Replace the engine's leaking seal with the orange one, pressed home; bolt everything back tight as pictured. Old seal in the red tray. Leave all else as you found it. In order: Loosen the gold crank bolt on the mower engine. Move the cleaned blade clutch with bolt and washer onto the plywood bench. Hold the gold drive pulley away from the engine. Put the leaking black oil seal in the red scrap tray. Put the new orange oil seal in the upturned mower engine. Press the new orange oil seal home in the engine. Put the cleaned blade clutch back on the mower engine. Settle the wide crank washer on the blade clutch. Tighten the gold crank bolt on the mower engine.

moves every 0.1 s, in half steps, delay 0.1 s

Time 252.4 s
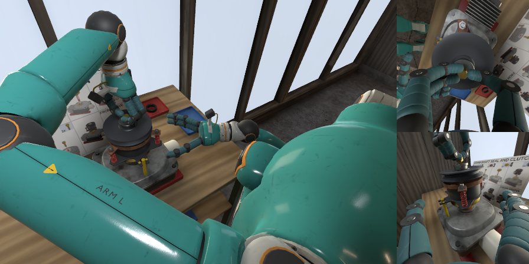C546 R489625366401506491491508599126t500419643i512579644m488579644e613657368 L459606363500600500417500556008t500516629i512493629m488488631e451556290

L504502501500606498500
L504502501500608498500
L504502499500608498500
L504502499500608500500
L507502498500606500500i500503500m500509495
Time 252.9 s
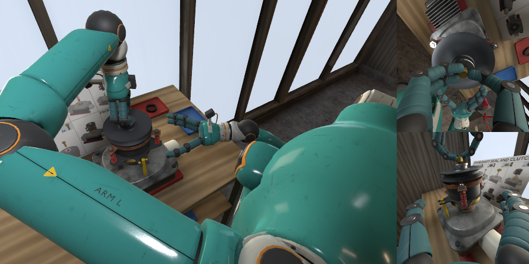C546 R489625366401506491491508599126t500419643i512579644m488579644e613657368 L458606363500600500504500600008t500516630i512494629m488488631e451558290

L505502497500608498500
L505502497500608498500
L505502495500606500500
L505502495500606500500
L503502495500608498500t500490494i500502500m500509494
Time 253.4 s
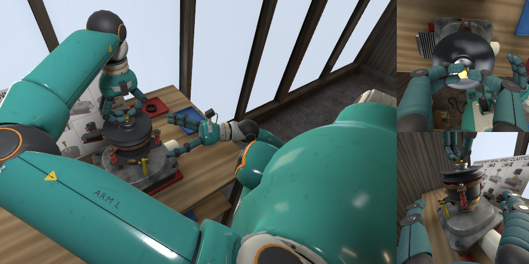C546 R489625366401506491491508599126t500419643i512579644m488579644e613657368 L458606364499600500586500551008t500516630i512494629m488488631e450560291

L503502495500608498500
L501502494500608500500
L501502494500606500500
L500502494498606500500
L500502494500606500500i500502501m500511493
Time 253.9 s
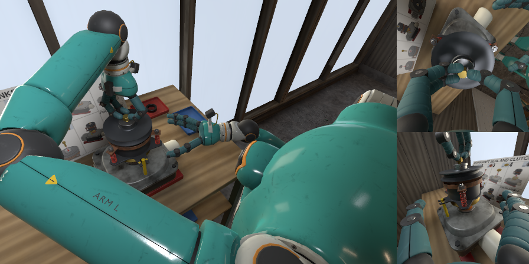C546 R489625366401506491491508599126t500419643i512579644m488579644e613657368 L459606364500600501589501455008t500515630i512493629m488487631e450563291

L497502495500606498500e499500496
L497502495500606498500
L497502495500600500500
L497502497500562500500
L497502497498522500500
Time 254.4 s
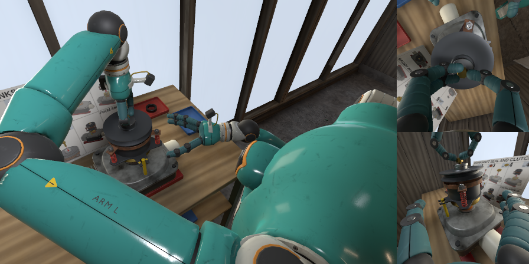C546 R489625366401506491491508599126t500419643i512579644m488579644e613657368 L459606363500600501512501401008t500515630i512493630m488487631e450564291

hold
hold
L500500500500500500500
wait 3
L498502500500498500500t500492495i500501501m500510493
L497502497500488500500t500497498m500504497
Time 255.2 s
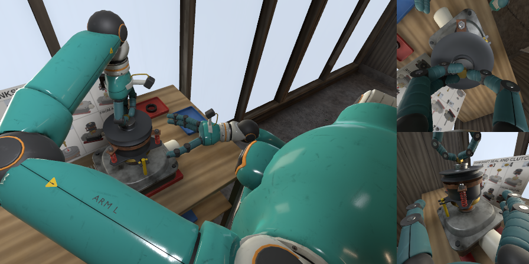C546 R489625366401506491491508599126t500419643i512579644m488579644e613657368 L459606363500600500501500400008t500515630i512493630m488487631e450564291

L497502497500452502500t500501500i500499500m500499500
L496504499500414502500t500502500i500498500m500498500
L496504499498396501500t500504500i500496500m500497500
L497502497498392500500t500505501i500495501m500496500
L497502497500390500500t500507500i500486501m500493499
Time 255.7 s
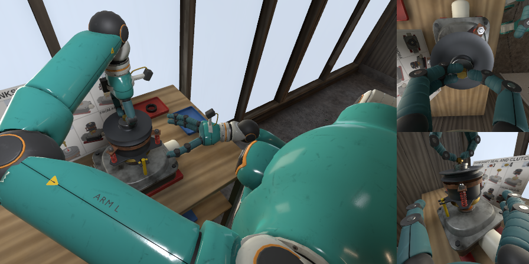C546 R489625366401506491491508599126t500419643i512579644m488579644e613657368 L460606364500600500560500420013t500518629i512492629m488484632e450563291

L495502497500390502500t500504500i500484502m500493499
L495502497500392502500i500484502m500497500
L500500500500392500500i500494501
L502500500500394500500i500501500m500501500
L500500500500392500500
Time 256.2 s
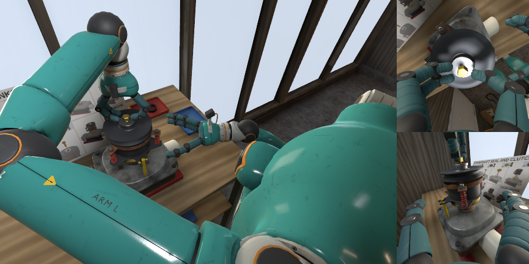C546 R489625366401506491491508599126t500419643i512579644m488579644e613657368 L459606363500600500600500509028t500522629i512476631m488478631e450562291

L500498500500392500500i500503500e502486499
L500498500500394502500
L500500500500394502500
L500504500498394500500
L500500500498394500500
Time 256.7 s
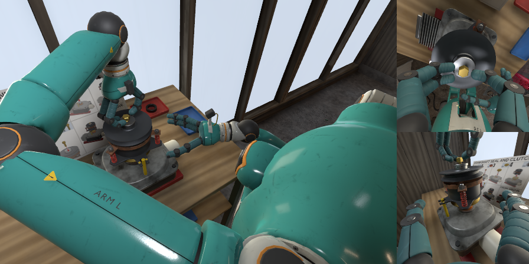C546 R489625366401506491491508599126t500419643i512579644m488579644e613657368 L459606363500600500546500589027t500522629i512479631m488479631e451559290

L500498500500392500500
L500500500500392502500
L500500500500394502500
L500500500500394500500
L500500500500394500500e502484499
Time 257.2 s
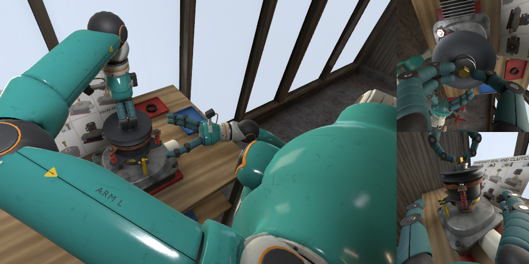C546 R489625366401506491491508599126t500419643i512579644m488579644e613657368 L459606363500600500450500586027t500522629i512479631m488479631e451557290

L500500500500392500500
L500500500500392500500
L498500500498394501500
L500500500498394501500
L502500500500394500500
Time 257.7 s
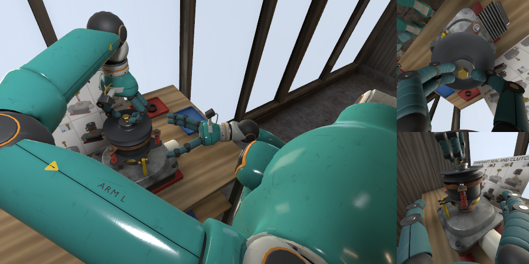C546 R489625366401506491491508599126t500419643i512579644m488579644e613657368 L459606363500600500400500504027t500522629i512479631m488479631e451554290

L500500500500400500500
L498500500500438500500
L500500500500478500500
hold
hold
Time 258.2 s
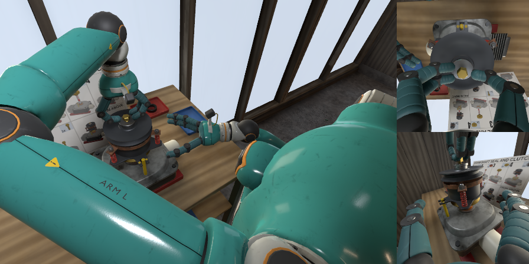C546 R489625366401506491491508599126t500419643i512579644m488579644e613657368 L459606363500600500415500448027t500522629i512479631m488479631e452552289

Lt500496500i500504500m500505500
L500500500500502500500i500505500
Lt500496500i500505500m500505500
L500500500500502500500t500497500i500505500m500505500
L500500500500504500500t500497500i500505500m500505500
Lt500497500i500505500m500505500
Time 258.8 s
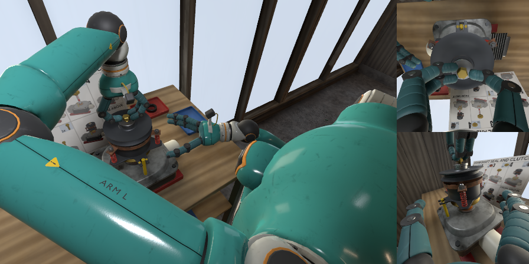C546 R489625366401506491491508599126t500419643i512579644m488579644e613657368 L459606363500600500414500449017t500518630i512485631m488484631e452552289

L500500500500502500500t500496500i500505500m500506500
L500500500500502500500t500501500i500505500m500500499
L500502500500502500500i500505500
L500502500500510500500t500499499i500500499m500502499
L500500500500546500500t500495497i500502498m500505498
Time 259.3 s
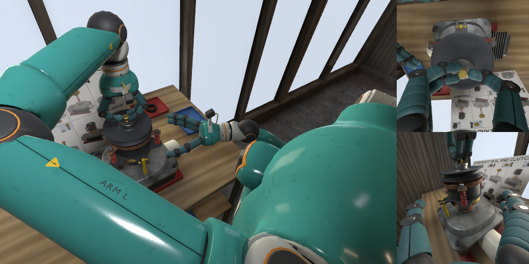C546 R489625366401506491491508599126t500419643i512579644m488579644e613657368 L459606363500600500413500451011t500517630i512491631m488487631e452552289

L500500502500584500500t500492496i500504497m500507498
L500500502500602500500
L500500500500606498500t500492496m500507497
L500500500500606498500t500492496i500504498m500508496
L502500500500606500500t500491495i500504497
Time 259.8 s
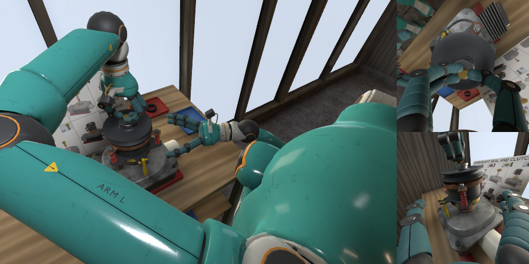C546 R489625366401506491491508599126t500419643i512579644m488579644e613657368 L459606363500600500402500522009t500516629i512492630m488488631e451555290

L502500500500608500500m500509496
L504500501500608498500i500504498e500504502
L504500501500606498500t500490495
L504502501500606498500
L504502499500608500500
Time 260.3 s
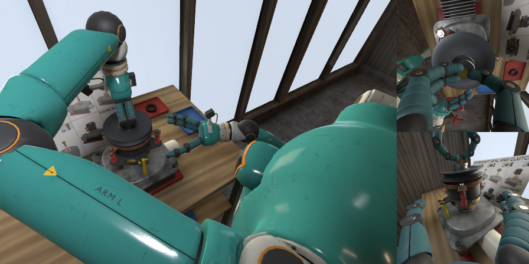C546 R489625366401506491491508599126t500419643i512579644m488579644e613657368 L458606363500600500465500594008t500516630i512493629m488488632e451557290

L504502499502608500500
L505502497500606498500
L505502497500606498500
L505502497500608500500
L505502495500606500500
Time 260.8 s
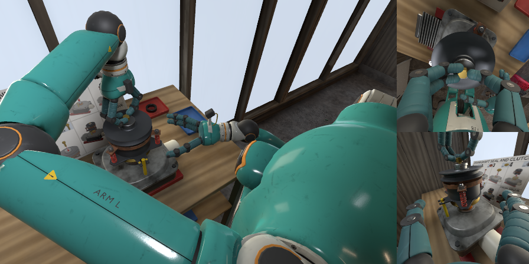C546 R489625366401506491491508599126t500419643i512579644m488579644e613657368 L458606364500600500560500580008t500516630i512493629m488488632e450560291

L505502495500606498500
L503502495500608498500t500491494i500503499m500509494
L503502495500606500500
L501502494500606500500
L501502494500606498500
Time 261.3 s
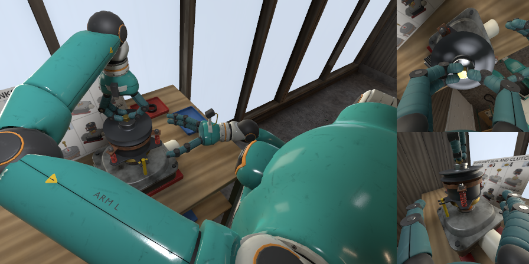C546 R489625366401506491491508599126t500419643i512579644m488579644e613657368 L459606364500600500600500492008t500515630i512493629m488488632e450562291

L500502494500606498500
L500502494500606500500
L499502496500606500500
L497502495500606500500t500490494i500504499m500512493
L497502497500598500500
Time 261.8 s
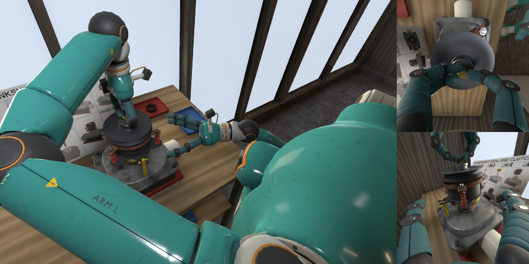C546 R489625366401506491491508599126t500419643i512579644m488579644e613657368 L459606364500600500548500412008t500515629i512492629m488487632e450564291

L497502497500562500500
hold
hold
hold
L498502500498498500500t500495498i500502500m500506497
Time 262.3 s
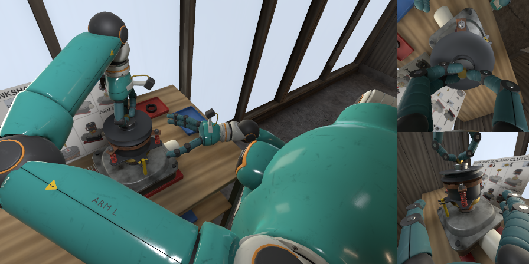C546 R489625366401506491491508599126t500419643i512579644m488579644e613657368 L459606363500600501501501400008t500515629i512492629m488487632e450565291

L498502500498490500500t500501500i500501500m500501500
L498502500500452500500t500502500i500498500m500498500e501490496
L497502497500414500500t500503500i500497500m500497500
L497502497500396500500t500504500i500495501m500496500
L496502499498390500500t500507500i500488501m500493499
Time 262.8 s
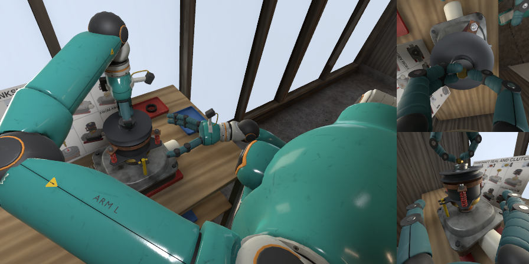C546 R489625366401506491491508599126t500419643i512579644m488579644e613657368 L460606363500600500543500410013t500517630i512491629m488485632e450563291

L496500499498390501500t500504500i500486502m500493499
L495500497500390502500i500485502m500496499
L498500500500392500500i500495501
L500500500500392500500i500501500
L502500500500394502500m500501500
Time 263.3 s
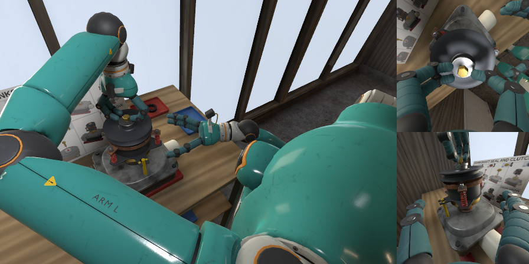C546 R489625366401506491491508599126t500419643i512579644m488579644e613657368 L459607363500600500599500489028t500522630i512477631m488479631e450562291

L500500500500394502500
L500500500500392500500
L500500500500392500500
L500500500500394500500e500486498
L500500500500394500500
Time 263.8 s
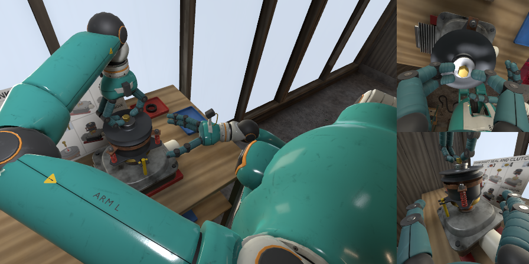C546 R489625366401506491491508599126t500419643i512579644m488579644e613657368 L459607363500600500563500578026t500522630i512479631m488479631e450561290

L500500500498394501500
L500498500498394501500
L500500500500392500500
L500500500500392500500
L500500500500394502500
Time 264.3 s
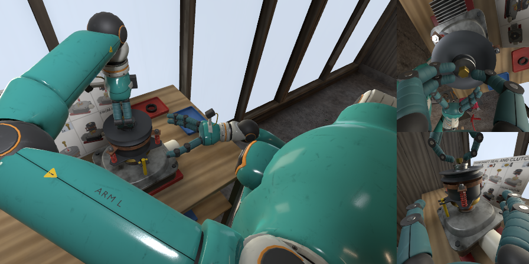C546 R489625366401506491491508599126t500419643i512579644m488579644e613657368 L459607363500600500468500595026t500522630i512480631m488479631e451558290

L500500500500394502500
L500500500500392500500
L500500500500392500500e502484499
L500500500500394500500
L500500500498394500500
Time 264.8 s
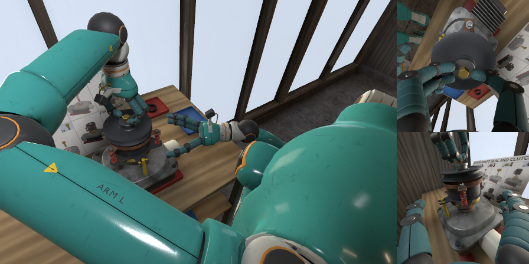C546 R489625366401506491491508599126t500419643i512579644m488579644e613657368 L459607363500600500403500523026t500522630i512480631m488479631e451555290

L500500500498394500500
L500500500500400502500
L500500500500438502500
L500500500500478500500
hold
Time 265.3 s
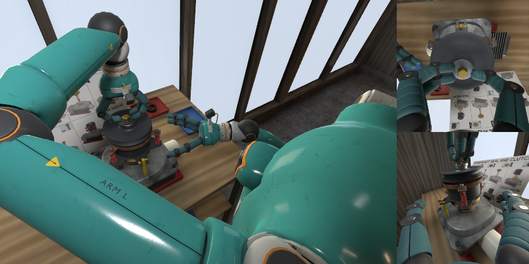C546 R489625366401506491491508599126t500419643i512579644m488579644e613657368 L459606363500600500414500449026t500522630i512480631m488479631e452552290

hold
Lt500496500i500504500m500505500
L500500500500502500500t500495500i500505500
L500500500500504500500i500505500m500505500
Lt500496500i500505500m500505500
L500500500500502500500i500505500m500505500
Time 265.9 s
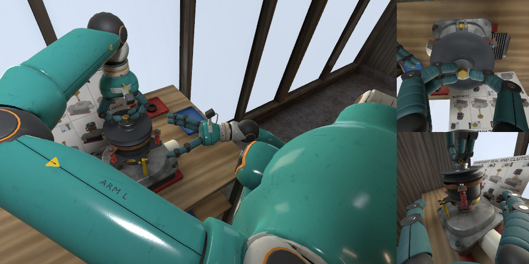C546 R489625366401506491491508599126t500419643i512579644m488579644e613657368 L459607363500600500414500449018t500518630i512484631m488484631e452553289

L500500500500502500500t500497500i500505500m500505500
L500500500500502500500t500501500i500505500m500500499
L500500500500502500500i500505500m500500499
L500500500500502500500i500505500
L500500500500510500500t500498498i500501499m500502499
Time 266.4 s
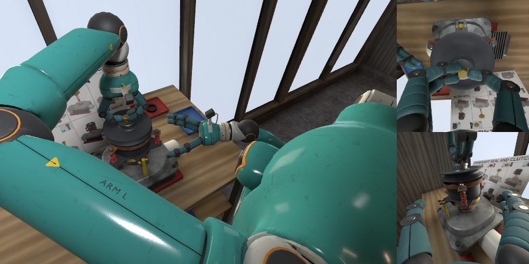C546 R489625366401506491491508599126t500419643i512579644m488579644e613657368 L459607363500600500413500451012t500517630i512490631m488486631e452553290

L500500500500546500500t500494497i500503498m500504498
L500500500500584498500t500492496i500504496m500506497
L500500500500602498500
L500500500500606500500i500505497
L500500500502608500500t500492496i500506497m500507497
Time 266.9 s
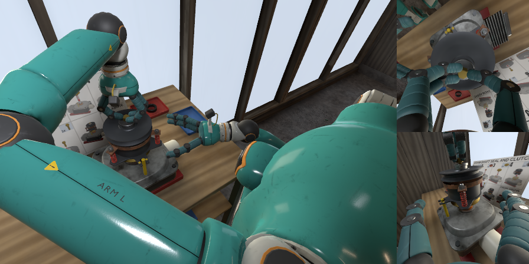C546 R489625366401506491491508599126t500419643i512579644m488579644e613658368 L459607363500600500400500502009t500515629i512491630m488487630e451555290

L502500500500606498500i500506496
L502500500500606498500
L502500500500608500500m500507496
L502500499502606500500
L504500499500606500500e500502500
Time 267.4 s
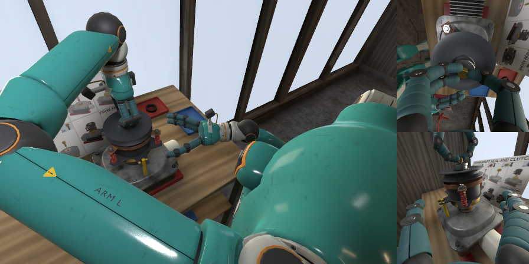C546 R489625366401506491491508599126t500419643i512579644m488579644e613657368 L459607363500600500448500585009t500515629i512492630m488487631e451558290

L504500499500606498500
L504500499500606498500
L504500499500608500500
L505500497500608500500
L505500497500606498500
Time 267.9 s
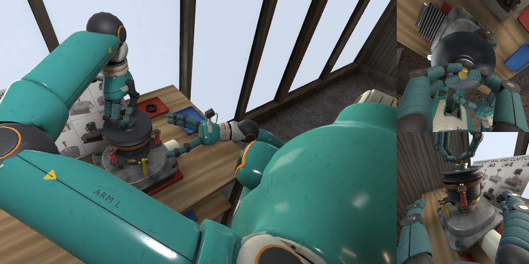C546 R489625366401506491491508599126t500419643i512579644m488579644e613657368 L458607364500600500543500590009t500515629i512492630m488488631e450560290

L505500497500606498500
L503500497500608498500
L503500495500608500500
L503500495500606500500
L503500495500606498500
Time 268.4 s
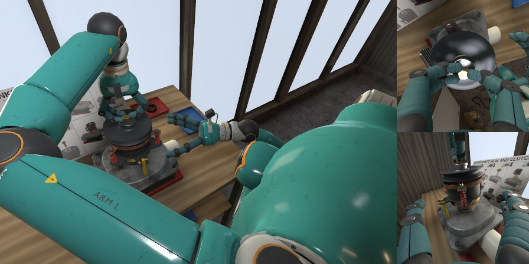C546 R489625366401506491491508599126t500419643i512579644m488579644e613657368 L459607364500600500599500512009t500515629i512491630m488487631e450562291

L501500494500606498500
L501500494500606500500
L499500496500606500500
L499500496500606498500m500509495
L499500496500606498500
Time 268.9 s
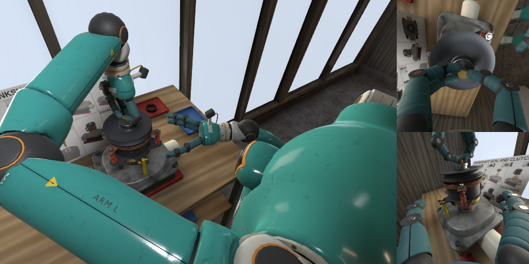C546 R489625366401506491491508599126t500419643i512579644m488579644e613657368 L459607364500600500564500423009t500515629i512491631m488487631e450564291

L499500498500600500500
L499500498500562500500
L499500498500522500500
hold
hold
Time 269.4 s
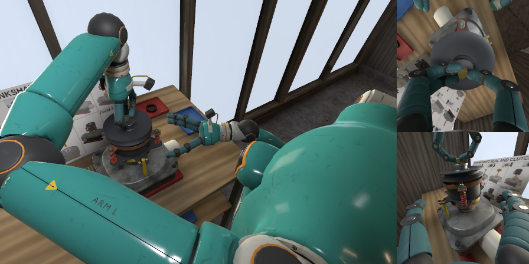C546 R489625366401506491491508599126t500419643i512579644m488579644e613657368 L459607363500600500501500400009t500515629i512491631m488487631e450565291

Lt500494497i500505498m500507497
L499500498500490500500t500498499i500502499m500502499
L499500498498452500500t500501500i500499500m500499500e500490498
L499500498498414500500t500502500i500497500m500498500
L498500500500394502500t500504500i500496500m500497500
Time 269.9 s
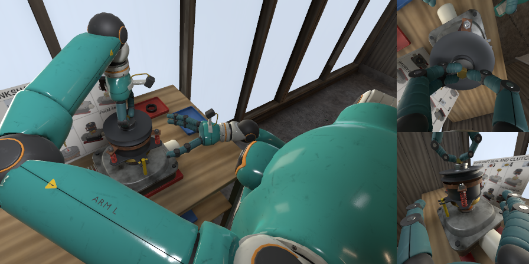C546 R489625366401506491491508599126t500419643i512579644m488579644e613657368 L459607363500600500524500403011t500515629i512490631m488485631e450564291

L498500500500392502500t500505500i500495500m500496500
L498500500500392500500t500505500i500489500m500495500
L498500500500392500500i500489500
L500500500500394500500i500493500
L500500500500394500500i500498500
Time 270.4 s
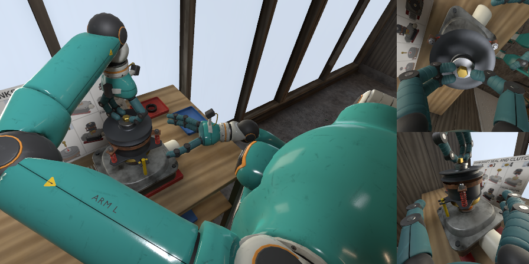C546 R489625366401506491491508599126t500419643i512579644m488579644e613657368 L459607363500600500595500469025t500521629i512479631m488480631e450563291

L500500500498394501500i500501500
L500500500498392501500
L502500500500392500500
L500500500500394500500e501486496
L500500500500394502500
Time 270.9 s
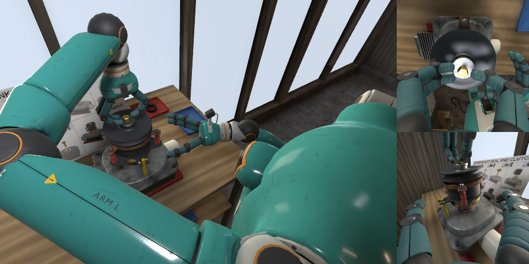C546 R489625366401506491491508599126t500419643i512579644m488579644e613657368 L459607363500600500577500564026t500522629i512479631m488480631e450562291

L500498500500392502500
L500500500500394500500
L500500500500394500500
L500500500500394500500
L500500500498394501500
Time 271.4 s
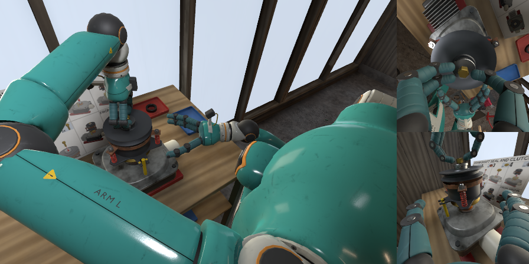C546 R489625366401506491491508599126t500419643i512579644m488579644e613657368 L459607363500600500488500599026t500522629i512479631m488480631e450559290

L500500500498394501500
L500500500500392500500
L500500500500392500500
L500500500500394502500
L500500500500394502500
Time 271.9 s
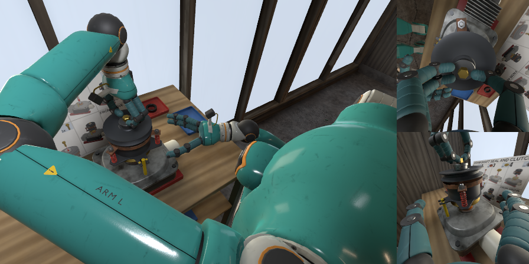C546 R489625366401506491491508599126t500419643i512579644m488579644e613657368 L459607363500600500410500543026t500522629i512479631m488480631e451557290

L500500498500392500500e503484497
L500498500500394500500
L500498500500402500500
L500502500498438500500
L500500500500478500500
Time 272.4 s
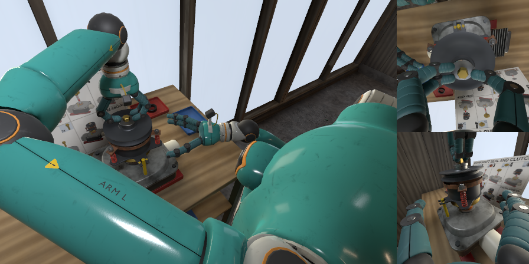C546 R489625366401506491491508599126t500419643i512579644m488579644e613657368 L459607363500600500412500452026t500522629i512479631m488480631e452553289

L500500500500496500500
hold
Lt500496500i500504500m500505500
L500500500500502500500t500495500i500505500
Li500505500m500505500
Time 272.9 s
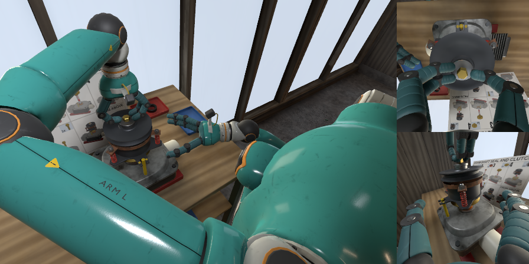C546 R489625366401506491491508599126t500419643i512579644m488579644e613657368 L459607363500600500414500448022t500520629i512481631m488482631e452553289

L500500500500502500500t500497500i500505500m500506500
L500500500500504500500t500497500i500505500m500506500
Lt500497500i500505500m500506500
L500500500500502500500t500502500i500505500m500500499
L500500500500502500500i500505500
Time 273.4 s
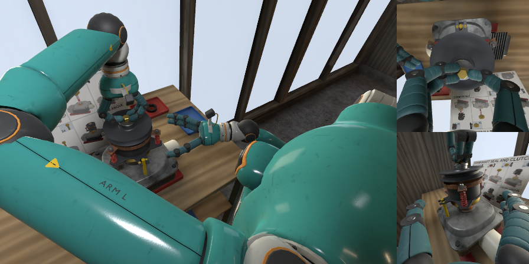C546 R489625366401506491491508599126t500419643i512579644m488579644e613657368 L459607363500600500413500451012t500516630i512488631m488487632e452553289

L500500500500502500500i500505500
L500500500500502500500t500499499i500501499m500501499
L500500500500510500500t500495498i500502498m500503499
L498500500500546500500t500494497i500503497m500504498
L500500500500584500500t500495498m500504498
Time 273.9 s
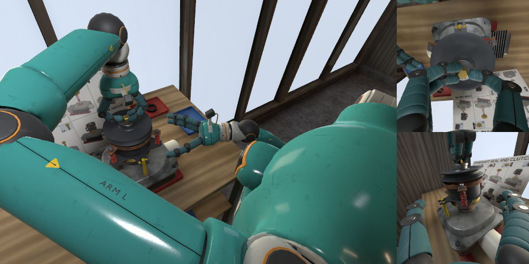C546 R489625366401506491491508599126t500419643i512579644m488579644e613657368 L459607363500600500409500458011t500517629i512491631m488488630e452553289

L500500500500602498500t500495498i500504498m500505498
L500500502500606498500t500494497m500506497
L501500502502606499500t500493497i500504498
L502500500502606500500t500492496i500504498m500507496
L502500500500606500500i500505497m500508496
